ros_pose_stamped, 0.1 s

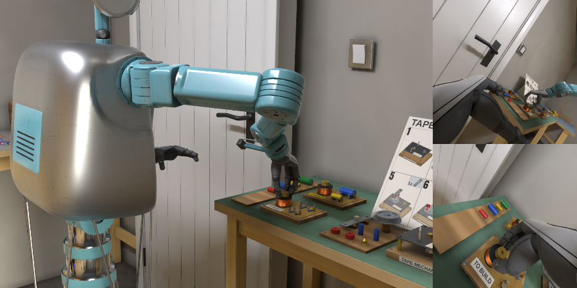R 466 -282 872, 0 -2 -100, 98 18 -1, 31, tips 15 24 124, 24 69 125, 6 69 125. L 362 85 901, -14 -98 -14, -97 17 -20, 96, tips 15 12 123, 21 -106 124, 4 -106 125. Base. Camera -603 -1310 1342, 61 76 -22, 78 -62 0
right_pose: {position: {x: 0.4657, y: -0.2820, z: 0.8724}, orientation: {x: 0.641, y: 0.767, z: -0.008, w: 0.006}}
right_gripper: {position: 0.0305}
right_thumb: {thumb_x: 0.0150, thumb_y: 0.0236, thumb_z: 0.1241}
right_index: {index_x: 0.0243, index_y: 0.0688, index_z: 0.1250}
right_middle: {middle_x: 0.0059, middle_y: 0.0694, middle_z: 0.1251}
left_pose: {position: {x: 0.3620, y: 0.0845, z: 0.9010}, orientation: {x: 0.434, y: -0.618, z: 0.475, w: 0.451}}
left_gripper: {position: 0.0960}
left_thumb: {thumb_x: 0.0152, thumb_y: 0.0120, thumb_z: 0.1231}
left_index: {index_x: 0.0212, index_y: -0.1056, index_z: 0.1243}
left_middle: {middle_x: 0.0041, middle_y: -0.1062, middle_z: 0.1253}
base: {forward: 0.0000, left: 0.0000, turn_left: 0.000}

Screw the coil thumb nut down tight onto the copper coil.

right_pose: {position: {x: 0.4662, y: -0.2813, z: 0.8734}, orientation: {x: 0.517, y: 0.856, z: -0.005, w: 0.002}}
right_gripper: {position: 0.0301}
right_thumb: {thumb_x: 0.0151, thumb_y: 0.0239, thumb_z: 0.1240}
right_index: {index_x: 0.0243, index_y: 0.0690, index_z: 0.1250}
right_middle: {middle_x: 0.0059, middle_y: 0.0695, middle_z: 0.1251}
left_pose: {position: {x: 0.3625, y: 0.0849, z: 0.9013}, orientation: {x: 0.435, y: -0.618, z: 0.475, w: 0.451}}
